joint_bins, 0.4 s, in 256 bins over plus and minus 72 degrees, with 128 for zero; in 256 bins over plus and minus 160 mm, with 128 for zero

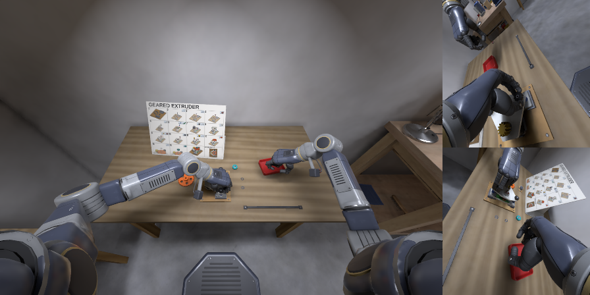R joints 60 41 -62 80 71 -85 -67, 480 -251 126, 0 0 -100, 34 94 0, 11, tips 18 28 106, 17 66 107, 6 43 74, -10 40 66, -22 39 59. L joints 37 52 -99 87 73 -50 -37, 412 0 72, 0 1 -100, -10 99 1, 17, tips 14 -30 124, 24 -62 125, 6 -62 126, -9 -40 59, -21 -40 53. Torso joints 716. Base. Head 0 50. Camera 111 -1 733, 64 0 -77, 0 -100 0

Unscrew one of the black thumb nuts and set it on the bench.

128 128 128 128 128 128 128 30 128 128 128 128 128 128 128 128 128 128 128 128 128 128 128 140 99 127 147 45 115 221 6 128 128 128 128 128 128 128 128 128 127 127 126 128 127 127 128 128 128 128 128 128
